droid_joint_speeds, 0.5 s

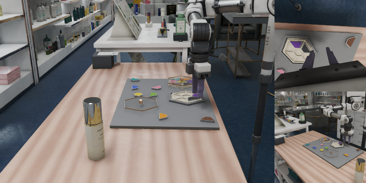R joints 67 86 -102 128 -101 83 -105, 611 -20 72, 0 0 -100, 23 97 0, 39. Torso joints 631. Base. Camera 1259 870 479, -39 -86 -35, -91 42 -2

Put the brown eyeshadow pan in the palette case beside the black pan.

[-0.58, -0.15, 0.05, -0.27, -0.06, 0.08, 1.08, 0.65, 0.000, 0.000, 0.000, 0.000]
